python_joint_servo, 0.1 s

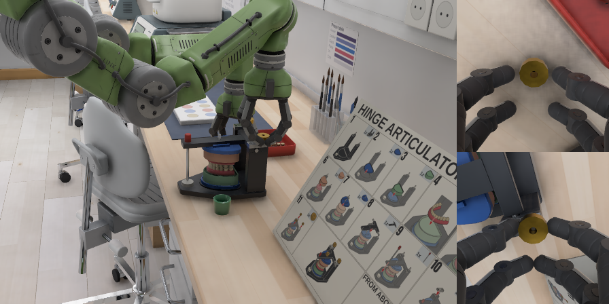R joints -23 15 25 77 111 159 150, 512 -11 994, 0 0 -100, 96 -27 0, 23, tips 18 -19 147, 18 20 146, -18 8 143, -18 -7 143. L joints 3 -4 52 43 144 111 -86, 522 219 871, -1 0 -100, 68 -73 0, 32, tips 19 24 147, 18 -24 147, -18 -23 147, -18 23 146. Torso joints 824. Base. Camera 150 -924 1396, 27 87 -41, 96 -28 4
right.servo_j([-0.408, 0.260, 0.434, 1.343, 1.933, 2.768, 2.612])
right.gripper.move(0.023)
right.move_thumb(0.018, -0.019, 0.147)
right.move_index(0.018, 0.020, 0.146)
right.move_middle(-0.018, 0.008, 0.143)
right.move_ring(-0.018, -0.007, 0.143)
left.servo_j([0.047, -0.076, 0.911, 0.745, 2.515, 1.931, -1.496])
left.gripper.move(0.032)
left.move_thumb(0.019, 0.024, 0.147)
left.move_index(0.018, -0.024, 0.147)
left.move_middle(-0.018, -0.023, 0.147)
left.move_ring(-0.018, 0.023, 0.146)
torso.move(0.824)
base.move(0.000, 0.000, 0.000)

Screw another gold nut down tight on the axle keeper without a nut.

right.servo_j([-0.401, 0.249, 0.493, 1.276, 1.984, 2.711, 2.254])
right.gripper.move(0.031)
right.move_thumb(0.018, -0.025, 0.147)
right.move_index(0.018, 0.025, 0.147)
right.move_middle(-0.018, 0.016, 0.144)
right.move_ring(-0.018, -0.015, 0.144)
left.servo_j([0.048, -0.078, 0.899, 0.750, 2.526, 1.910, -1.486])
left.move_index(0.018, -0.025, 0.146)
